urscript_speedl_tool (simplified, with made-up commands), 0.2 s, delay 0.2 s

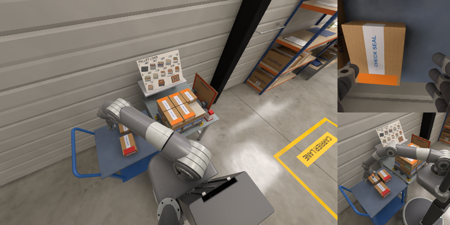R -490 975 530, -2 98 18, -92 6 -40, 124, tips 0 -74 177, 30 74 179, 0 74 179, -30 74 179. Base. Camera 1078, 0 82 57, 100 0 0

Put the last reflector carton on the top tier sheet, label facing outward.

speedl(in_tool([-0.001, -0.025, -0.001, -0.09, 0.01, 0.01]), a=5)
rq_move(30)
set_thumb([0.000, -0.005, 0.001])
set_index([0.000, 0.000, 0.000])
set_middle([0.000, 0.000, 0.000])
set_ring([0.000, 0.000, 0.000])
set_base([0.000, 0.000, 0.00])
